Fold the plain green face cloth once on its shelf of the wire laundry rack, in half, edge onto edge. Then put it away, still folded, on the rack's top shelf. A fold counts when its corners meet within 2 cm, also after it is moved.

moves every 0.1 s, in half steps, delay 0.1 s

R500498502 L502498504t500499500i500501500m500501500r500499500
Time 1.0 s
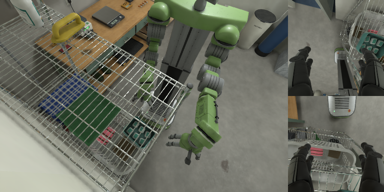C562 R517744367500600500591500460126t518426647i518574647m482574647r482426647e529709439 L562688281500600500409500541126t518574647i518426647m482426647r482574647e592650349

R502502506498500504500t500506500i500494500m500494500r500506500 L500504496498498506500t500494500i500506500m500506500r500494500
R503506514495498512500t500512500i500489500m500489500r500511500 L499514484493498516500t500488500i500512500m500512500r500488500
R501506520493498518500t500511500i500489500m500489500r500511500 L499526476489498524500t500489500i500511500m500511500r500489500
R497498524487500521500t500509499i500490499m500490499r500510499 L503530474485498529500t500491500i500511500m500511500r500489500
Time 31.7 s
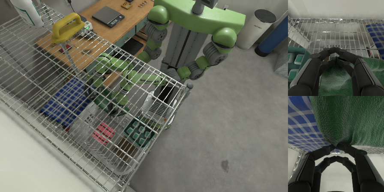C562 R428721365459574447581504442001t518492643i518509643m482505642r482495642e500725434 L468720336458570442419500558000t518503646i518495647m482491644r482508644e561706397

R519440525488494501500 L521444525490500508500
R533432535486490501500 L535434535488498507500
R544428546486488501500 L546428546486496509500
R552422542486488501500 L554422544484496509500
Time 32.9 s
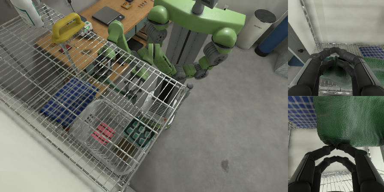C562 R454672375468552421592495460001t518492643i518509643m482505642r482495642e497712438 L495672347451541423416502554000t518503646i518495647m482491644r482508643e572706407

R575418531484494505500 L575418533492496506500
R569416533484494505500 L571416531492496506500
R561412531484496505500 L563412529492496506500
R553406526484498507500e466444495 L553404526494496506500e496472510
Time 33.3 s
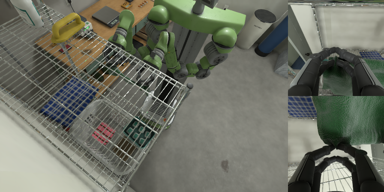C562 R469655381469541414593495464001t518492643i518509643m482505642r482495642e496705439 L510655353451533419415502552000t518503646i518495647m482491644r482508643e575702410

R545402522484500507500 L545400522496498504500
R531396517486500505500 L531394515496498504500
R520390509488500503500 L520390509496500504500
R512386505490500504500 L512388505496500506500
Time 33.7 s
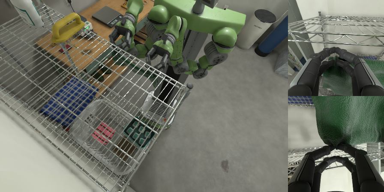C562 R478634386468530410594496465001t518492643i518509643m482505642r482495642e489692438 L518634357452528417414501551000t518503646i518495647m482491644r482508643e572689412

R510386500490502504500 L510386500496502506500
R508386494492500502500 L508388494
R509388486 L508388488498502504500
R499396470498496500500 L499396472
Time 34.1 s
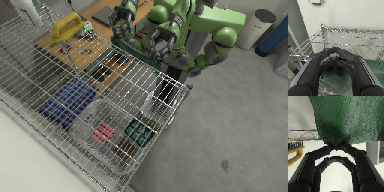C562 R479611386467524409594495465001t518492643i518509643m482505642r482495642e485670436 L519611357450526417414500551000t518503646i518495647m482491644r482508643e568670411

R486410449500494498500 L486410451502500502500
R467434427504494496500 L469434429504500500500
R454462410508498496500 L456462412504500498500
R444488402512500497500 L446488406506500496500
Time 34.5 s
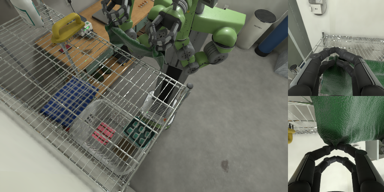C562 R476592377471527408595493468001t518492643i518509643m482505642r482495642e486651429 L516592348451527417414499551000t518503646i518495647m482491644r482508643e566649404

R442508401516502495500 L444508408508500496500
R444524408520504495500 L444524414510502496500
R446534414524508495500 L445536420510502494500
R449544420526510495500 L449544426508500494500
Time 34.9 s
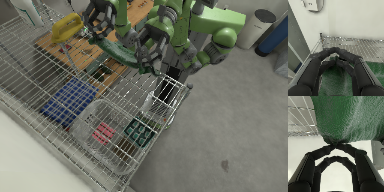C562 R463593356472539412594494467001t518492643i518509643m482505642r482495642e489644418 L504593328452535419414499551000t518503646i518495647m482491644r482508643e564641392

R453554424528510497500 L451554428508500494500
R459558430526510497500 L457558436508500496500
R465556438524510497500 L464554444508500496500
R472550451520508497500 L472548455508502498500
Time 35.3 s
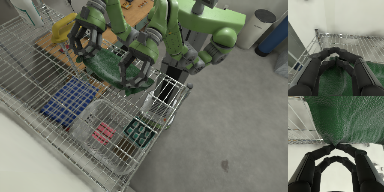C562 R453603341468556424592497460001t518492643i518509643m482505642r482495642e492639411 L493603313455543422413500550000t518503646i518495647m482491644r482508643e562639384

R480540463514506499500 L479538467506502498500
R489524480508504500500 L489526482
R498510494
hold
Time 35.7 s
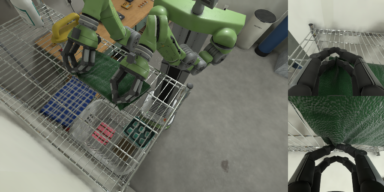C562 R447612332466565432590501456001t518492643i518509643m482505642r482495642e492638406 L488612305455547424414499551000t518503646i518495647m482491644r482508643e561639381

hold
hold
hold
hold
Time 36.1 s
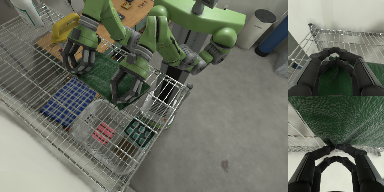C562 R447612333466565432590501456001t518492643i518509643m482505642r482495642e492638406 L488612305455547424414499551000t518503646i518495647m482491644r482508643e561640380

R504500498 L506500498
L506500500
R506498502
hold
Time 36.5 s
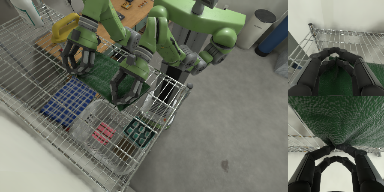C562 R447613332466565432590501456001t518492643i518509643m482505642r482495642e493638406 L488612304455547424414499551000t518503646i518495647m482491644r482508643e561640380

hold
R502498504t500526483i500462472m500466474r500534474 L508498500t500468476i500547459m500538472r500462472
R500498506t500516491i500474485m500478487r500522487 L510500498t500481486i500533475m500526484r500475484e496504492
R498498506t500495501i500500499m500504501r500496501 L510500498t500506497i500501494m500500498r500500498e496506492
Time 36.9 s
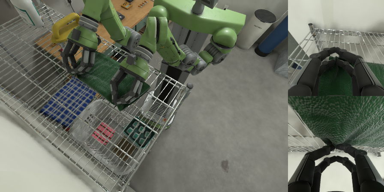C562 R447613332466565432590501456001t518492643i518509643m482505642r482495642e492638406 L488612305455547424414499551000t518503646i518495647m482491644r482508643e561640380

R500498506t500481503i500518503m500522504r500478504 L510500498t500523501i500479499m500483503r500518503
Rt500479503i500521503m500522504r500478504 Lt500522502i500477501m500480503r500521503
R504496504i500519503 L508496502m500481503r500520503
R510482510498502502500t500495500i500508501m500508501r500492501 L510482508i500491501m500492501r500508501
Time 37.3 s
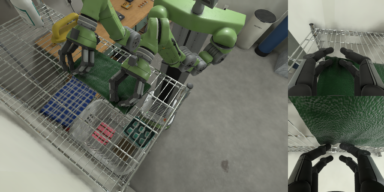C562 R446613333466565432590501456029t518476646i518521646m482520645r482480645e492638406 L489612304455547424414499551025t518522646i518481646m482478646r482521646e560641379

R515466519496502502500i500501500 L515466517m500499500r500501500
R523450529492500504500t500501500 L525450531502500500500
R530442541490500506500 L532442543
R544444558488500507500 L544444558502500498500m500501500r500499500
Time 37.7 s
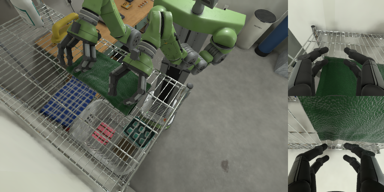C562 R448607335464563431589501455041t518471646i518528646m482528646r482472646e493636408 L491607306455547424414499551040t518528647i518473647m482471647r482529646e562636381

R553452570488500507500 L553454572
R559464579488500505500 L559464581502500498500
R559472581490500506500 L561472583
R557480576492500504500 L559480579
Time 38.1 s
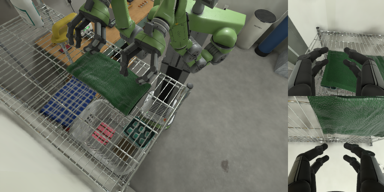C562 R457597349461554425589501455040t518472646i518528646m482528646r482472646e496636414 L500597320455548425414499551040t518528647i518473647m482472647r482528646e565632387

R551486568494500504500 L555488572502500498500
R544492558e528506541 L546494560e509500520
R536496544498500502500 L536498548504498498500
R523498525 L521500525
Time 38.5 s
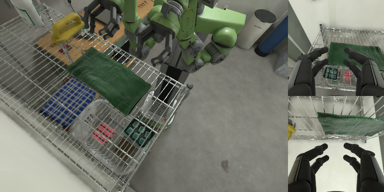C562 R467593363460548422589501455040t518472646i518528646m482528646r482472646e501639422 L511594336455549425414499551040t518528647i518472647m482472647r482528646e568633395

L510498508
L504500500500500500500
R502500498
hold
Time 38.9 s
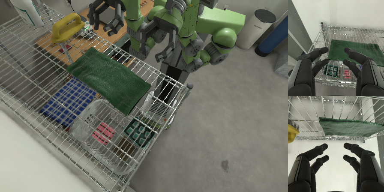C562 R469593367460548422589501455040t518472646i518528646m482528646r482472646e503639425 L513594339456550426414499551040t518528647i518472647m482472647r482528646e569633397

hold
L506498504
R506496506 L506498506
R506496506 L506498506e510494504
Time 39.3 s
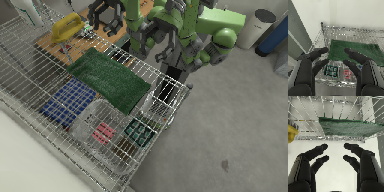C562 R469593366460548422589501455040t518472646i518528646m482528646r482472646e503639425 L513594339456550426414499551040t518528647i518472647m482472647r482528646e569633397

hold
L504498502
R504498502
hold
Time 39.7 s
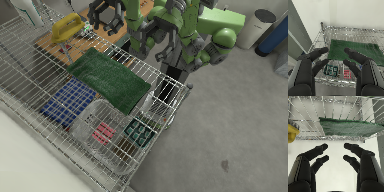C562 R470593367460548422589501455040t518472646i518528646m482528646r482472646e503639425 L513593339456550426414499551040t518528647i518472647m482472647r482528646e570632398

hold
R506498502
hold
L506498502
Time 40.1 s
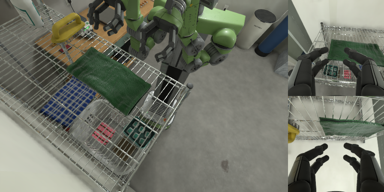C562 R470593367460548422589501455040t518472646i518528646m482528646r482472646e503639425 L513593339456550426414499551040t518528647i518472647m482472647r482528646e570632398

hold
hold
hold
hold
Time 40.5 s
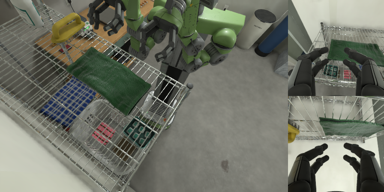C562 R470593367460548422589501455040t518472646i518528646m482528646r482472646e503639425 L513593339456550426414499551040t518528647i518472647m482472647r482528646e570632398

done
